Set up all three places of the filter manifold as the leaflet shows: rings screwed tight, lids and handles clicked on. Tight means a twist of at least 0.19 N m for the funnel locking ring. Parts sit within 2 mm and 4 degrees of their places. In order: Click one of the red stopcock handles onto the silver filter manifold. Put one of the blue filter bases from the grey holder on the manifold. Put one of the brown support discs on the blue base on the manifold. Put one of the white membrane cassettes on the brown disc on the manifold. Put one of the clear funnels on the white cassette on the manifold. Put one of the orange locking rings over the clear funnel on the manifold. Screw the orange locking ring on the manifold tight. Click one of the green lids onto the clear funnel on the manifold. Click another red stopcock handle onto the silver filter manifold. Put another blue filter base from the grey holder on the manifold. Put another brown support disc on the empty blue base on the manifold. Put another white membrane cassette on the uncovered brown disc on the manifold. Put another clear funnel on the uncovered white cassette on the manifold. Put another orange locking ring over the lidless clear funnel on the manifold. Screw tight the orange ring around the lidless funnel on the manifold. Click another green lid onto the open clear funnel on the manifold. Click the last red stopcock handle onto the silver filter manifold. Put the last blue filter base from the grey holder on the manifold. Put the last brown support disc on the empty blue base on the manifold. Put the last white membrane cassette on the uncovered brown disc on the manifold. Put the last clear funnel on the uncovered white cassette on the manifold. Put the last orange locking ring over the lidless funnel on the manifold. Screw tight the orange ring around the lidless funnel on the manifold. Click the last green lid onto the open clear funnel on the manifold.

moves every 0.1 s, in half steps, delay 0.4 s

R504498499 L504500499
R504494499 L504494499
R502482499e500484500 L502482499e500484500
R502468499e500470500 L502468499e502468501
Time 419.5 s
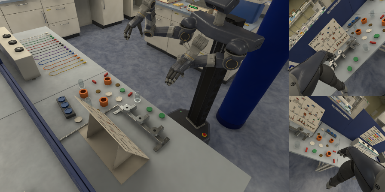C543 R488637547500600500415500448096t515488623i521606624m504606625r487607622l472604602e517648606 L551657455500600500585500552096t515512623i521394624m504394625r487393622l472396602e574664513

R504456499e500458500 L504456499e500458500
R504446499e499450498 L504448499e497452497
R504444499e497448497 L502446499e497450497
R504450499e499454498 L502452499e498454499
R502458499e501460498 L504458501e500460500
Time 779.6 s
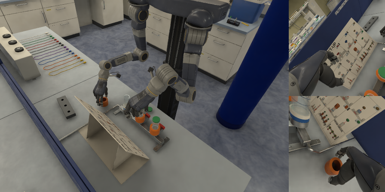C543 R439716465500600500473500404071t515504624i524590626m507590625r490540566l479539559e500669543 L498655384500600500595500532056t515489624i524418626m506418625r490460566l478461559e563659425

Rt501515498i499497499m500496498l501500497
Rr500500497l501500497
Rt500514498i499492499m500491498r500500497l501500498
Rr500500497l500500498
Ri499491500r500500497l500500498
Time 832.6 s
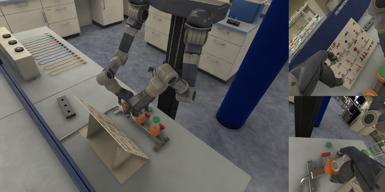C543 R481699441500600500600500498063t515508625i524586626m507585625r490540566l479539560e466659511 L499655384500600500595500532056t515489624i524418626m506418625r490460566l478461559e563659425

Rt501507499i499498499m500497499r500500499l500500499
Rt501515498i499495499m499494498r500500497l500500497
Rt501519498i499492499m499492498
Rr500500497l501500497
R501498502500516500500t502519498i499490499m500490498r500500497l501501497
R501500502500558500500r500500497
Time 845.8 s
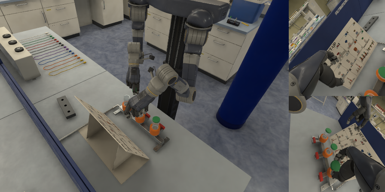C543 R492672444501600500499500400034t515521624i523570625m506571625r490543556l478542551e494669531 L499655384500600500595500532056t515489624i524418626m506418625r490460566l478461559e563659425

R499498502500500500500
hold
hold
hold
R501516502
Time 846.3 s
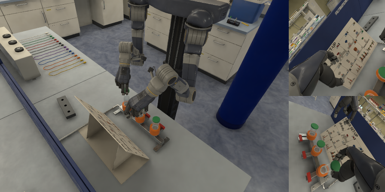C543 R481670440500600500490500400034t515521624i523570625m506571625r490543556l478542551e495668524 L499655384500600500595500532056t515489624i524418626m506418625r490460566l478461559e563659425

R503532503
R503538503
R501536502
R501528502
R501518502
R499512502
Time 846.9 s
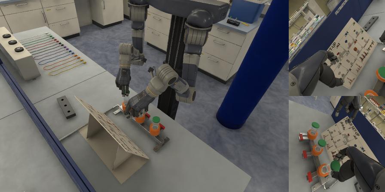C543 R481673440500600500491500400034t515521624i523570625m506571625r490543556l478542551e495669526 L499655384500600500595500532056t515489624i524418626m506418625r490460566l478461559e563659425

R499508502
R501506502
R501506504
hold
hold
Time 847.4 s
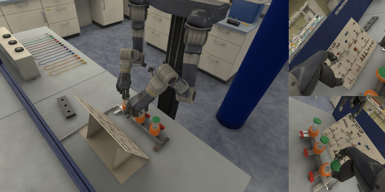C543 R481681440500600500491500400034t515521624i523570625m506571625r490543556l478542551e495669531 L499655384500600500595500532056t515489624i524418626m506418625r490460566l478461559e563659425

R499500502
hold
hold
R501500502
hold
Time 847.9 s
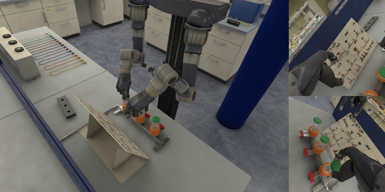C543 R481681440500600500491500400034t515521624i523570625m506571625r490543556l478542551e495669531 L499655384500600500595500532056t515489624i524418626m506418625r490460566l478461559e563659425

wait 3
Rt501514497i500493499
R499500502t501507499i500497500m500496499
R499502504t500499500i499500500m500501500
Rt500499500i499502500m500502500
Rt500498500i500503500m500503500
R499502502t500497500i500504500m500504500
Rt500492500i500509500m500508500r500499502l500499502
Rt500485500i500516500m500515500r500499504l500499503
Rt500481500i500520500m500519500r500497505l501498506
Rr500499506l500499504
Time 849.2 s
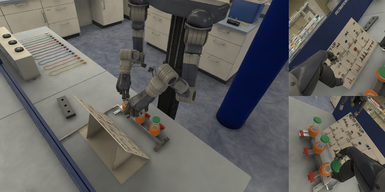C543 R481681440500600500491500400040t515519624i523573626m506574625r490543556l478542551e495669532 L499655384500600500595500532056t515489624i524418626m506418625r490460566l478461559e563659425

Rl500500502
Rt500498500r500501503l500500502
Rr500500502
Rr500500502
R501498502l501500501
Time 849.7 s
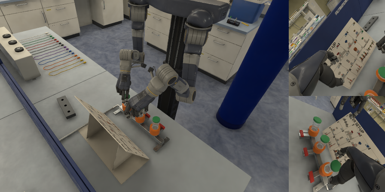C543 R481681440500600500491500400082t515498625i523595626m506595626r490540563l478540556e495669532 L499655384500600500595500532056t515489624i524418626m506418625r490460566l478461559e563659425

hold
R501496502
R501486504500502500500l500499501
R499470504
R489448507500508500500
R473424513500520500500
R453424525500526500500
